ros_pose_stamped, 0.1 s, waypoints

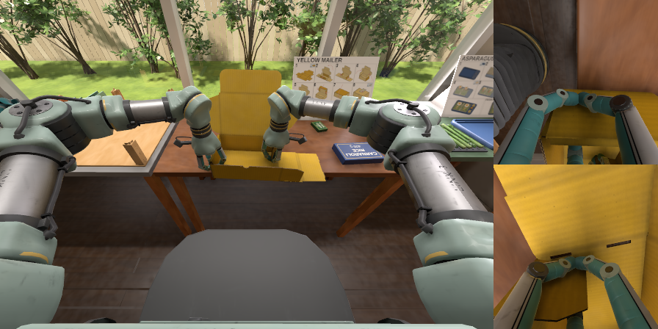R 580 -104 762, 2 1 -100, -68 73 -1, 0, tips 0 -7 145, 5 2 145, -9 3 146. L 518 126 781, -1 -7 -100, 87 49 -4, 4, tips 0 10 142, 6 1 140, -11 -8 143. Base. Head 0 46. Camera 102 2 1224, 69 0 -72, 0 -100 0
right_pose: {position: {x: 0.5802, y: -0.1039, z: 0.7616}, orientation: {x: -0.368, y: 0.930, z: 0.001, w: 0.010}}
right_gripper: {position: 0.0000}
right_thumb: {thumb_x: 0.0000, thumb_y: -0.0067, thumb_z: 0.1454}
right_index: {index_x: 0.0048, index_y: 0.0023, index_z: 0.1455}
right_middle: {middle_x: -0.0091, middle_y: 0.0032, middle_z: 0.1457}
left_pose: {position: {x: 0.5176, y: 0.1262, z: 0.7812}, orientation: {x: 0.505, y: 0.863, z: -0.032, w: 0.015}}
left_gripper: {position: 0.0042}
left_thumb: {thumb_x: 0.0000, thumb_y: 0.0101, thumb_z: 0.1423}
left_index: {index_x: 0.0062, index_y: 0.0008, index_z: 0.1404}
left_middle: {middle_x: -0.0112, middle_y: -0.0081, middle_z: 0.1429}
base: {forward: 0.0000, left: 0.0000, turn_left: 0.000}
head: {pan: 0.001, tilt: 0.803}

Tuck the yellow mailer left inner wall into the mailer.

right_pose: {position: {x: 0.5782, y: -0.1066, z: 0.7423}, orientation: {x: -0.374, y: 0.927, z: 0.001, w: -0.001}}
right_gripper: {position: 0.0104}
right_thumb: {thumb_x: 0.0000, thumb_y: 0.0077, thumb_z: 0.1372}
right_index: {index_x: -0.0140, index_y: -0.0085, index_z: 0.1319}
right_middle: {middle_x: 0.0146, middle_y: -0.0085, middle_z: 0.1320}
left_pose: {position: {x: 0.5186, y: 0.1244, z: 0.7805}, orientation: {x: 0.506, y: 0.862, z: -0.032, w: 0.019}}
left_gripper: {position: 0.0161}
left_thumb: {thumb_x: 0.0010, thumb_y: -0.0087, thumb_z: 0.1298}
left_index: {index_x: -0.0189, index_y: -0.0003, index_z: 0.1266}
left_middle: {middle_x: 0.0136, middle_y: 0.0149, middle_z: 0.1201}
head: {pan: 0.010, tilt: 0.804}
